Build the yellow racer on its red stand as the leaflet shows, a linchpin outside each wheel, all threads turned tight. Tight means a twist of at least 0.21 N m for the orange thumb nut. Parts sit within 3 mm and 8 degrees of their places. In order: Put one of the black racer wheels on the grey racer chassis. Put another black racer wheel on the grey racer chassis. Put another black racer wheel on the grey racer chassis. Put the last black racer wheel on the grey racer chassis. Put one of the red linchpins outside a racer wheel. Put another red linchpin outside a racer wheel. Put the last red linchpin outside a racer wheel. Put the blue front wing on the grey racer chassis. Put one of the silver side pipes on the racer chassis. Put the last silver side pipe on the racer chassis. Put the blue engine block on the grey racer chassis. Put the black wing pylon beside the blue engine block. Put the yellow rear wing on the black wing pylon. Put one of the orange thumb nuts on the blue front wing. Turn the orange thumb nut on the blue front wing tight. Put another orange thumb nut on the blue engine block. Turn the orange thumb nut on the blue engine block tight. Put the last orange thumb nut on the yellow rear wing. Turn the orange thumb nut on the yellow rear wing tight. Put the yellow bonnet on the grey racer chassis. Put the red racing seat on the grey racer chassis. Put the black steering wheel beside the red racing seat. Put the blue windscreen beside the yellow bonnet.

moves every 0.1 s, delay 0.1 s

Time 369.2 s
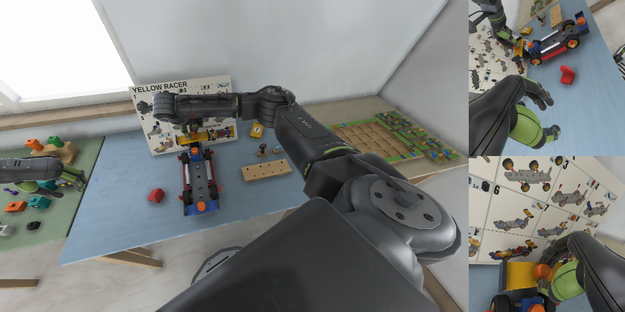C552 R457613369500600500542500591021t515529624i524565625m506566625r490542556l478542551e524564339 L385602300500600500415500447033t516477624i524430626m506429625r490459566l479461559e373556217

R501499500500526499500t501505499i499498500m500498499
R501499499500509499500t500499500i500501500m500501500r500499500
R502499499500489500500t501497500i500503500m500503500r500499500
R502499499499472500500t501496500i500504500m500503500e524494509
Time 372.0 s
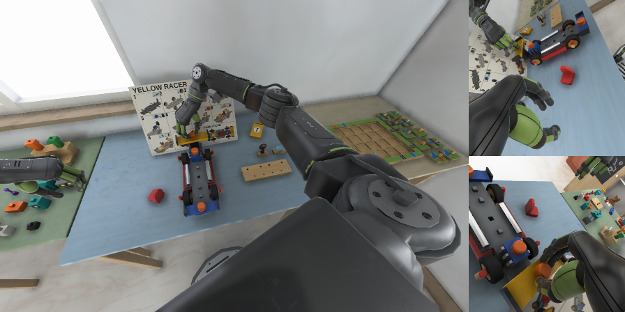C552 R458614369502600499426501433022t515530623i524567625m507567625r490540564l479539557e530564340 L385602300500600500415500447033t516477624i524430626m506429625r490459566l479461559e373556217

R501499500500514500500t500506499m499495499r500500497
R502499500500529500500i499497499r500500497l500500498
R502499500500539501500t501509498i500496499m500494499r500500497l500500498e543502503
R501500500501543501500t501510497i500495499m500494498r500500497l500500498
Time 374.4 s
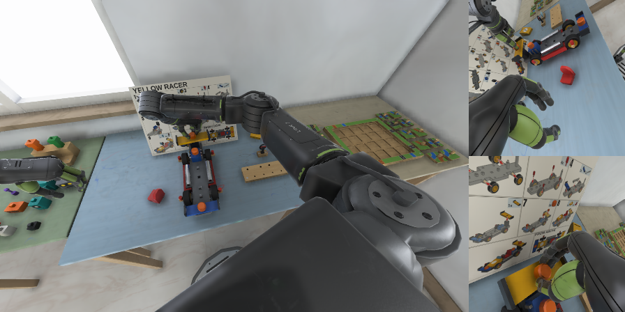C552 R457614368501600500561500579022t515530624i524566625m506566625r490543556l478542551e518565337 L385603300500600500415500447033t516477624i524430626m506429625r490459566l479461559e373556217

Rt500499500i500501500m500501500
Rt500498500i500502500m500502500
R501499500500497500500
R502499500500484500500t500497500i500503500m500503500
R502499500500470500500m500503500e527496509
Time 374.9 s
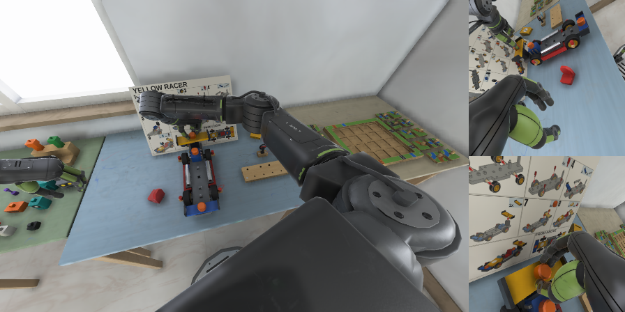C552 R457614368501600500553500585027t515527624i524568625m506569625r490543556l478542551e520565338 L385603300500600500415500447033t516477624i524430626m506429625r490459566l479461559e373556217

R503499499500458500500t500497500r500499502l500499501
R502499499499451500500i500501500r500498506l501498505e544494510
R502500499499449500500t500498500r500499504l500499504
R502499499499449500500r500497504l500499503
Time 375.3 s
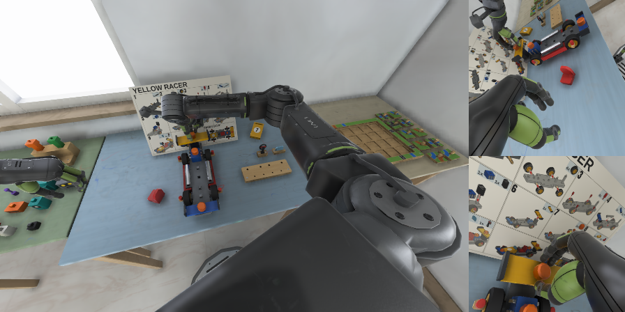C552 R457614369502600500485501599032t514524624i524570625m506571625r490542560l478540555e538563342 L385603300500600500415500447033t516477624i524430626m506429625r490459566l479461559e373557217

R502499499499448501500r500498504l500500502e541497501
R501499499499449501500e533493500
R501498500500454501500l501500502e521491500
R501498501500460502500r500500502
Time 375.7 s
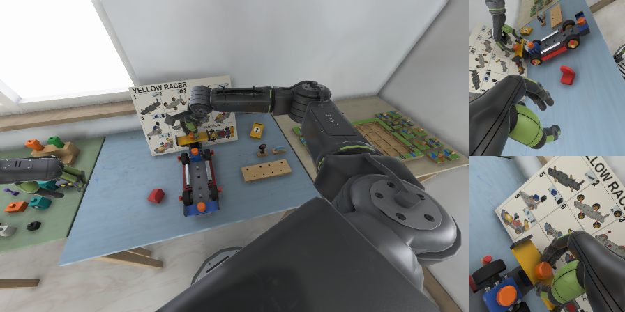C552 R458615369503600500421503561033t514523624i524570625m506571625r490540564l478540557e552560342 L385602300500600500415500447033t516477624i524430626m506429625r490459566l479461559e373556217

R501497502500462502500l500500502
R501498501499463501500r500501501
R501498501499463501500r500501501l500500501
R501499500500461500500
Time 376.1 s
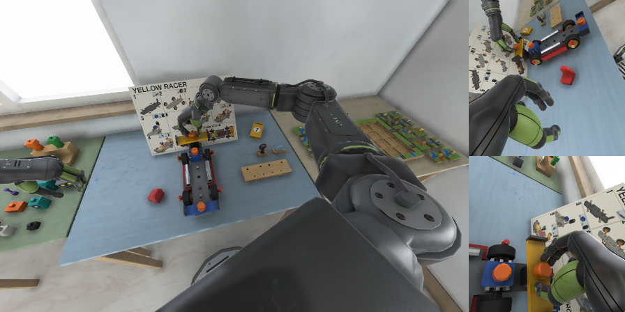C552 R458614369502600499400502508033t514523624i524570625m506571625r490540566l478540559e551562342 L385602300500600500415500447033t516477624i524430626m506429625r490459566l479461559e373556217

R500499500501459500500e471514499
R500498500500458500500i500501501m500499500l501499501
R501499500500459500500t501504500i500499500m500497499r500500499l501500500
R501499499500464500500i500495500m500495500r500499500
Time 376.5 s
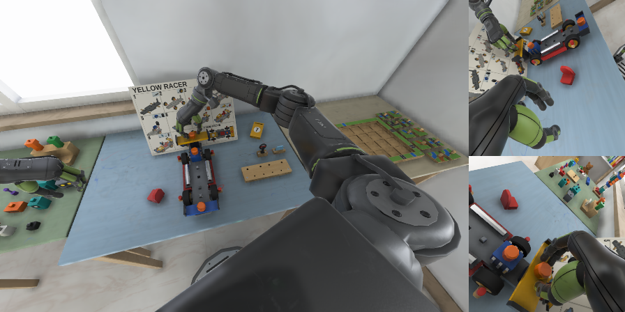C552 R458614369502600499415501448032t515524624i524571626m506570625r490540566l479539560e537565341 L385602300500600499415500447033t516477624i524430626m506429625r490459566l479461559e373556216

R501499499501479500500i500494500m500495500r500499500
Rt500503500i500495500m500501500r500500501l500500501
Ri500499500r500501500
Rt500503501
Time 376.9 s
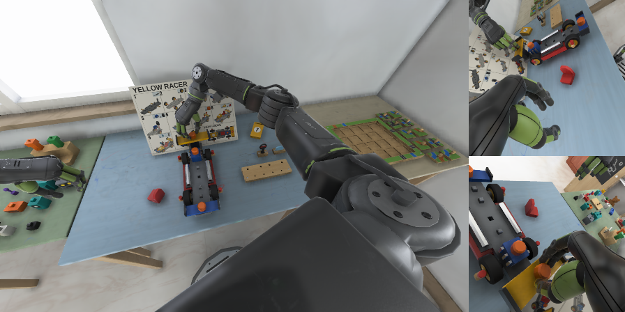C552 R458614369502600499426501433025t515528624i524567626m506569625r490540567l479539560e530564340 L385602300500600500415500447033t516477624i524430626m506429625r490459566l479461559e373556216

Rt500501500i499496499m500497500r500500499l500500499
Rt501505499i499494499m500494499r500500497l500500497
Rt500503499m500495499
R502499500500504500500t500504499m500496499r500500497l501500497
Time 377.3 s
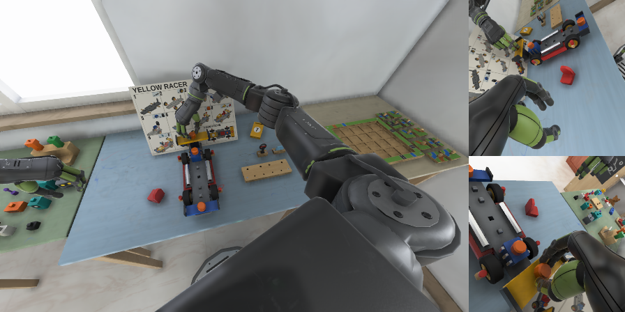C552 R458614369502600500426501433022t515529624i524566626m506567625r490540564l479540557e530564341 L385602300500600500415500447033t516477624i524430626m506429625r490459566l479461559e373556217

R502499500500518500500t500506498i499494498m500496499r500500497
R502500500500532500500t501508497m500495498r500500497l501501498
R502499500500541501500t501509497i499493498r500500497l500500498
R502499500500544501500t501511497i499492498m500494498r500500497l500500498
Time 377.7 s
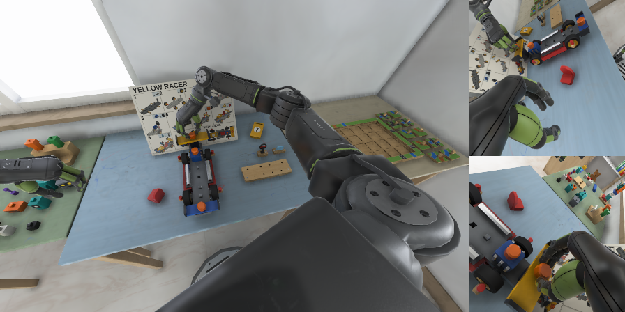C552 R458614369503600499405502469021t515530623i524566625m507567625r490540561l479540555e543566342 L385602300500600500415500447033t516477624i524430626m506429625r490459566l479461559e373556217

R502499500500544501500l500500498
R501499499500542501500r500501498l500501498
R501499499501540501500t501510497r500501498l500501498
R501500499501540500500
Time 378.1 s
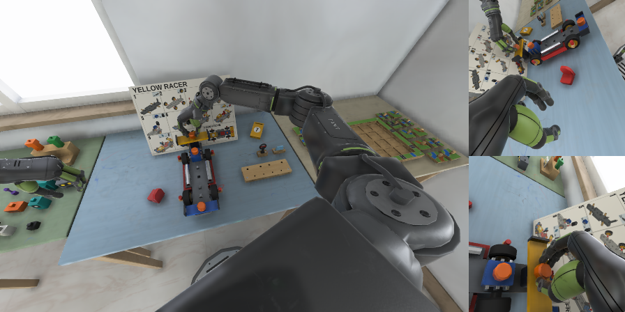C552 R458614369502600500406502533021t515530623i524565625m507567625r491541558l479541552e553564342 L385602300500600500415500447033t516477624i524430626m506429625r490459566l479461559e373556217

R501500499500540500500
R501500499500543500500t502510497m499494498r499501499l500501499
R501500500500548500500
R501500500500551500500
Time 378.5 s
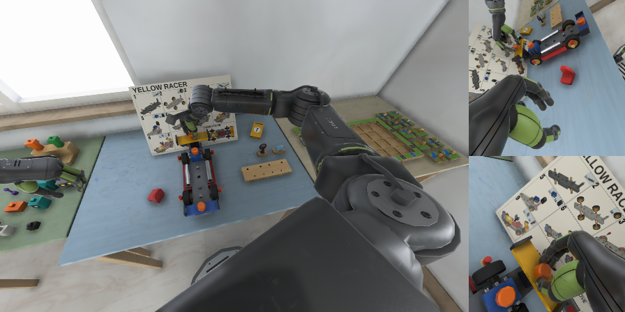C552 R458614369502600499446501584021t516530623i524565625m506566625r490542556l478542551e548565342 L385602300500600500415500447033t516477624i524430626m506429625r490459566l479461559e373556217

R500500500500552500500r500502499
R500499500501552500500
R501499500501552500500t501510498i499494499m500496499
R501499500500548500500t501512497i499494498e454503489
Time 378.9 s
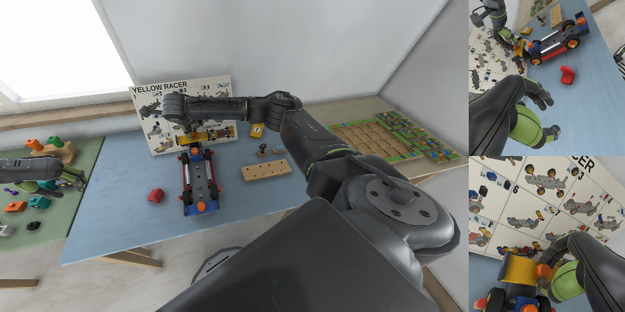C552 R457614369501600500523500597021t515529624i524564625m506566625r490543556l478542551e529568340 L385602300500600500415500447033t516477624i524430626m506429625r490459566l479461559e373556217

R501498500500542500500t501511497
R501498499500528500500t501505499i499497499m500498499e473495492
R502499499500511500500t501500500i500500501m500500499
R502498500500492500500t501497500i500502500m500502500
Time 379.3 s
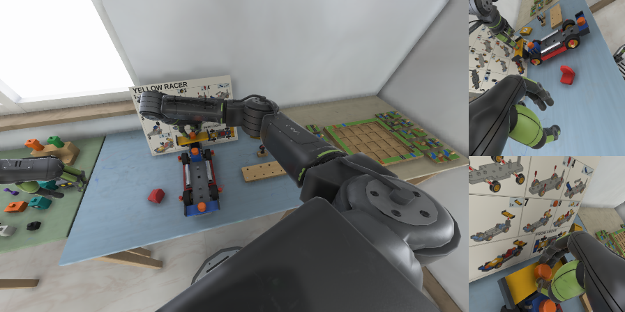C552 R457614368501600500561500579023t515529624i524565626m506567625r490543556l478542551e518567336 L385603300500600500415500447033t516477624i524430626m506429625r490459566l479461559e373556217

R502498499500475500500t501496500i500504500m500504500
R502499499500462500500m500503500
R502500499500453499500i500504500r500499501l500499501e542494511
R502500499500449499500t500499500r500499502
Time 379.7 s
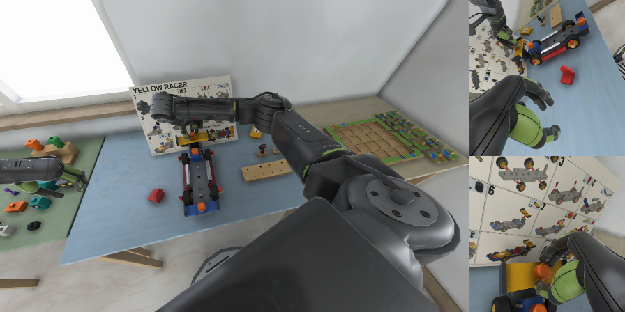C552 R457614369502600500513500599030t516525624i524569626m506570625r490543556l478542551e531566340 L385602300500600500415500447033t516477624i524430626m506429625r490459566l479461559e373556217

R502499499499448500500t500498501r500498506l501498505
R502499499499448501500r500499504l501499504e541494503
R502499500499448501500m500501501r500497504l501499506
R502498500499452501500r500499505
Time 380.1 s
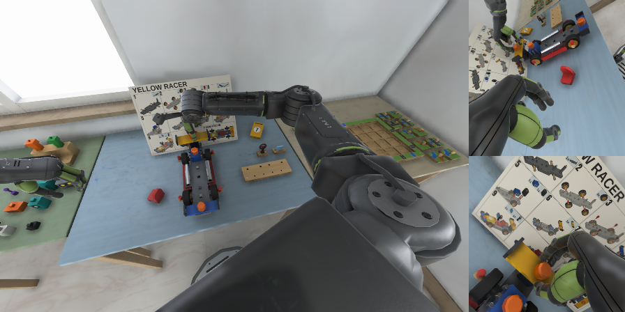C552 R458614369503600500438502579033t515523625i524571626m506570625r490540561l479540556e549563342 L385602300500600500415500447033t516477624i524430626m506429625r490459566l479461559e373556217

R502498501500458501500l500499503e517495499
R501498501500461502500r500501503
R501498501499462501500l500500501
R501499501499462501500
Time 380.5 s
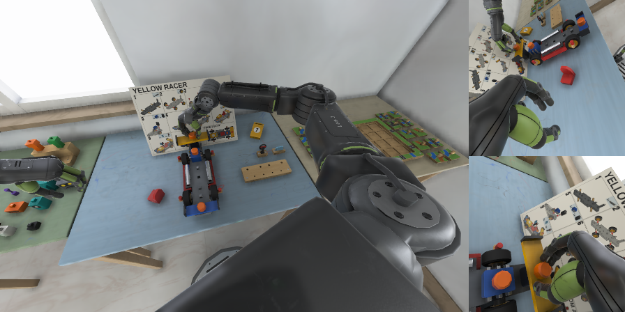C552 R458615369503600500404503528033t515523625i524571626m506571626r490540566l479539559e553563342 L385603300500600500415500447033t516477624i524430626m506429625r490459566l479461559e373557217

R500498500500461501500
R500498501500459500500
R500499500500457500500t500503500i499496500m500496500
R501499499500458501500t500505499i499497499m500497499
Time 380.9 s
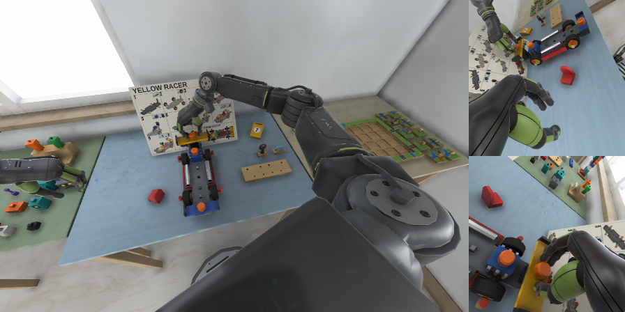C552 R458615369502600499406502466032t515523625i524570626m506570626r490540566l479539560e542566341 L385603300500600500415500447033t516477624i524430626m506429625r490459566l479461559e373557217

R501499499500462500500t500503500i500497500m500497500
R501498499501475500500t500502500i500499500
R501498499501490500500t500506499i500496500m500497499r500500499l500500499
Rt500512497i499494499m500494498r500500497l501500497
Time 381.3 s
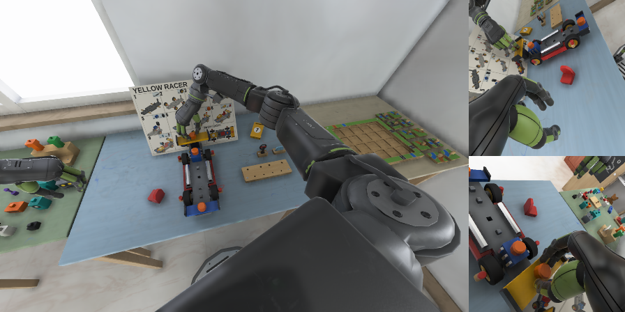C552 R458615368501600499426501433025t516528624i524567625m506567626r490540566l479539559e531565340 L385603300500600500415500447033t516477624i524430626m506429625r490459566l479461559e373556216

Rt501514496i499493498m500493497
R502499500t501512496r500500497l501501497
R502499500500501500500i499493498m500492497r500500497
R502499500500513500500t501511497r500500497l500500498e516498503
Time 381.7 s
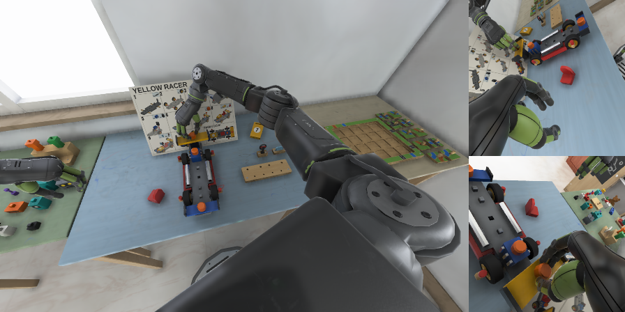C552 R458615369502600499425501433021t515530623i524566625m506567625r490540562l479540556e530565340 L385603300500600500415500447033t516477624i524430626m506429625r490459566l479461559e373556216

R502499500500529500500r500500497l500500498
R502499500500538500500r500500497l500500498
R502499500500542501500
R502499499501543501500r500501498l500501498
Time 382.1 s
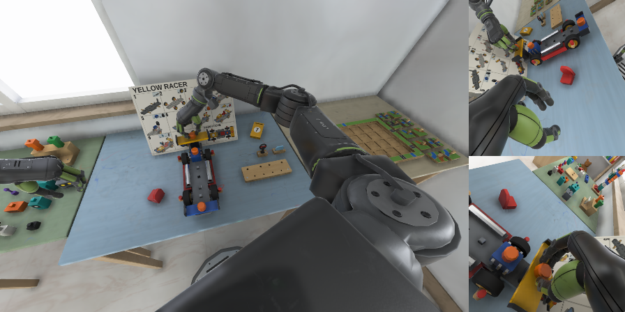C552 R458615369502600499402502480021t515530624i524566625m506566625r491540558l479540553e546565342 L385602300500600500415500447033t516477624i524430626m506429625r490459566l479461559e373556217

R502499499500540501500
R501500499500538501500
R501500499500538500500m500492498r499501499l500501499
R501500499500538500500
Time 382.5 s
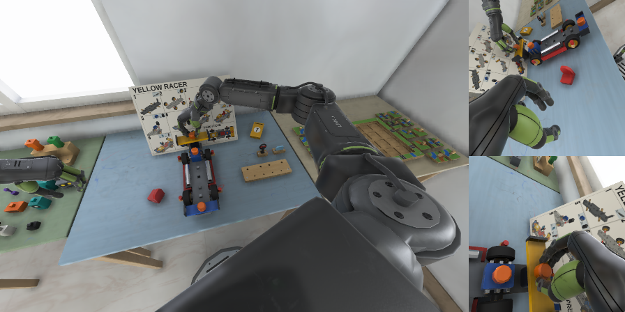C552 R458614369502600499408502539021t515530624i524566625m506567625r490541557l478541552e554561342 L385602300500600500415500447033t516477624i524430626m506429625r490459566l479461559e373556217

R501500499500539500500
R501500499500543500500r500501499
R501500499500549500500
R501500500500552500500
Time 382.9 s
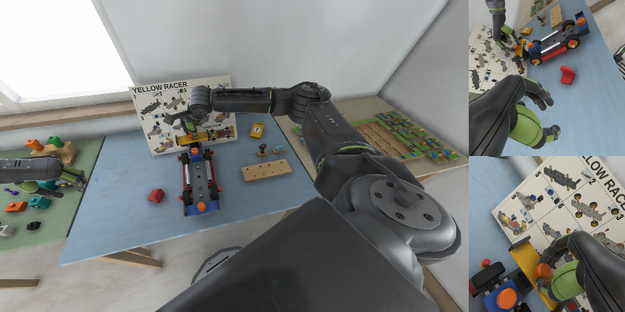C552 R457614369501600499452501588021t516530624i524566625m506566625r490542556l478542551e547562342 L385602300500600500415500447033t516477624i524430626m506429625r490459566l479461559e373556217

R500500500500552500500
R500500500500552499500e452504494
R501499500500551499500
R501499500501546500500
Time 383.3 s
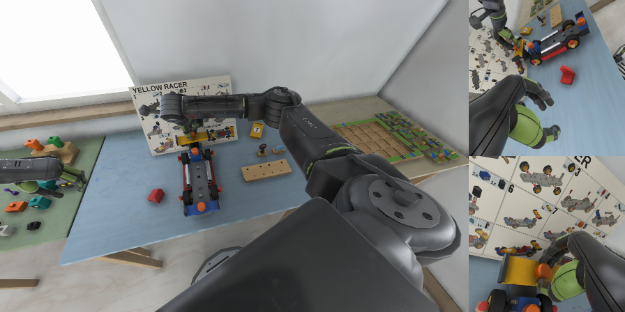C552 R457614369501600499528501596021t516529624i524565625m506566625r490542556l478542551e527565340 L385603300500600500415500447033t516477624i524430626m506429625r490459566l479461559e373556217

R501499500501539500500e464501489
R502499499500523500500
R502499499500508500500
hold
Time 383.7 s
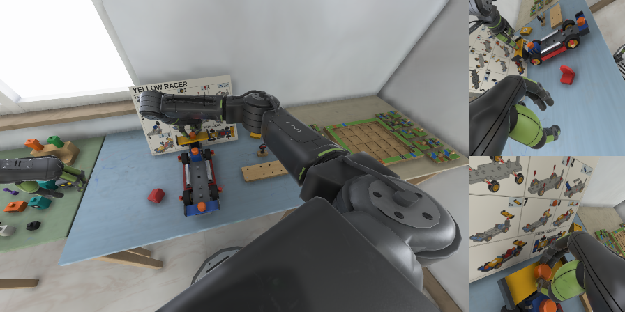C552 R457614368501600500562500579021t515529624i524565625m506566625r490542556l478542551e518565337 L385602300500600499415500447033t516477624i524430626m506429625r490459566l479461559e373556217

hold
Rt501511497i499496499m500495498
Rt500504499i500498499m500498499
Rt500499500i500501500m500501500
Rt500498500i500501500m500502500
R501499500500498500500t500499500m500501500
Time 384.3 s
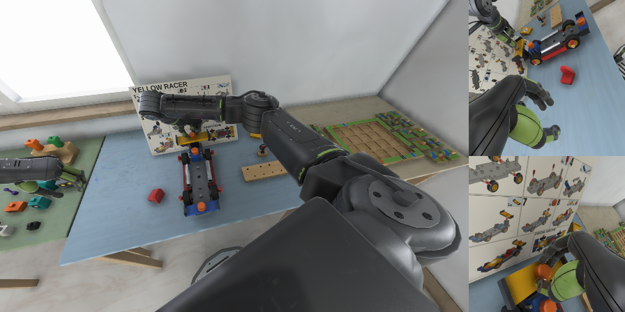C552 R457614368501600500562500579024t515528624i524566625m506567625r490542556l478542551e518565337 L385602300500600500415500447033t516477624i524430626m506429625r490459566l479461559e373556217

R501499500500486500500t500498500i500502500m500502500
R502498500500471500500t500497500i500503500m500503500
R503498500500459500500
R502499499500452500500t500498500r500498503l500500502e543494510
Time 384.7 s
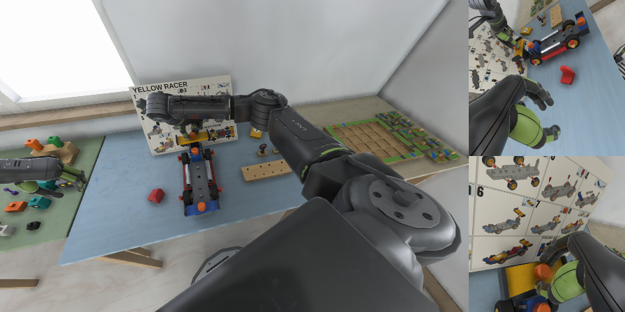C552 R458614369501600500526500596030t515525624i524569625m506570625r490542556l478542551e528564340 L385602300500600500415500447033t516477624i524430626m506429625r490459566l479461559e373556217

R502500499499449500500t500498500i500501500r500498506l500499504
R502499499499448500500r500498506l501497504
R502499499499448500500r500500503l501498505
R501499500499449501500r500500502l500500503e533494500
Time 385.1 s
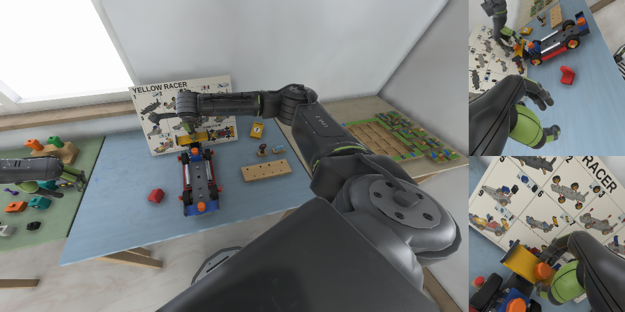C552 R458615369503600500450502587032t515523624i524570625m506571625r490540562l479539556e546563342 L385602300500600500415500447033t516477624i524430626m506429625r490459566l479461559e373556217

R501498500499454502500r500500502l500500503e523490500
R501497501500459502500r500500502
R501498501500462501500r500500502
R501498501500463501500r500500502
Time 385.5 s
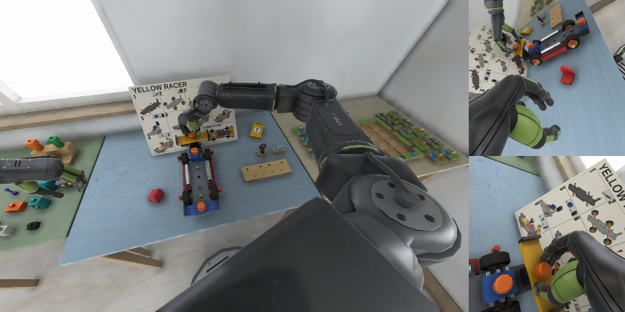C552 R458615369503600500407503538032t515523624i524570625m506571625r490540565l478539559e553560342 L385602300500600500415500447033t516477624i524430626m506429625r490459566l479461559e373556217

R501498501500463501500l500500501
R501499501500462500500
R500499501500459500500
R500499500500457500500t500503500i500497500m500497500
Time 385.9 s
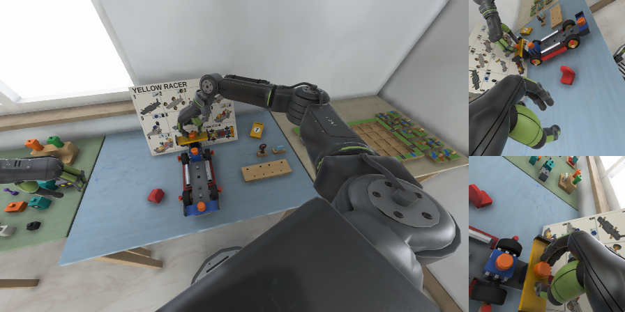C552 R458615369502600500402502479033t515523624i524570625m506571625r490540566l478539560e546564342 L385602300500600500415500447033t516477624i524430626m506429625r490459566l479461559e373556217

R501499499500459500500i499499500m500498499l501500499
R501499499500464500500t500508499i499496500m500496499r500500497l501500497
R501498499500478500500t501511498i499495499m500495498
R502498499500492500500t501510497i500495498m500494498r500500497l501500497
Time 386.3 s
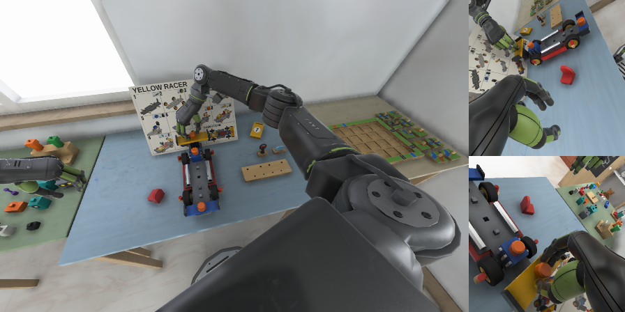C552 R458615369502600499425501434023t515530623i523568625m506567625r490540564l479539557e531564340 L385602300500600499415500447033t516477624i524430626m506429625r490459566l479461559e373556216

Rt501510497i500493498m500493498r500500497l501500498
R502498499501503500500r500500497l500500498
R502499499501516500500r500500497l500500498
R502499500500531500500r500500497l500500498
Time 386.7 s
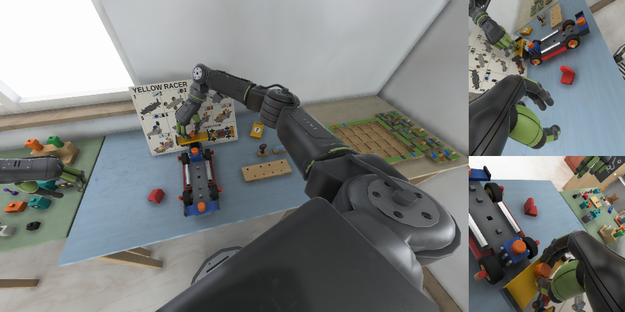C552 R458615369502600500419501441021t515530623i524566625m507566624r490540560l479539555e534565341 L385602300500600500415500447033t516477624i524430626m506429625r490459566l479461559e373556216

R502499500500540500500i499495499l500501498e540499503
R502499499500543500500r500501498l500501498
R502499499500542501500
R502499499500540501500
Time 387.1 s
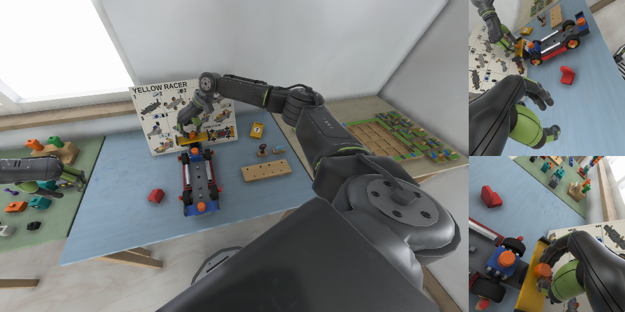C552 R458615369503600499400503498021t515530623i524566625m507567625r490541558l479540552e550564342 L385602300500600500415500447033t516477624i524430626m506429625r490459566l479461559e373556217

R501499499501538501500r499501499l500501499
R501499499501538501500
R501499498500539501500
R501500499500540500500r500502499
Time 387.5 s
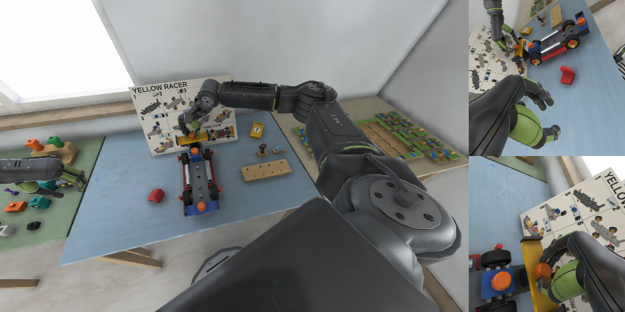C552 R458615369502600500416502555021t515530623i524566625m507567625r490541557l478541551e553561342 L385602300500600500415500447033t516477624i524430626m506429625r490459566l479461559e373556217

R500500499500544500500
R500500499500549500500
R500500499500552500500
R500500500500552500500
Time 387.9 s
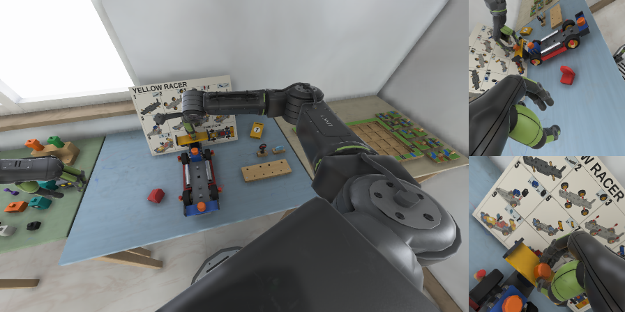C552 R457615369501600499474501597021t516530623i524566625m507566624r490543556l478541551e541563342 L385602300500600500415500447033t516477624i524430626m506429625r490459566l479461559e373556217

R500499500501552500500e452503494
R500499500500550500500
R500498500500545500500
R501498500500537500500t502508498i499497499m500497499
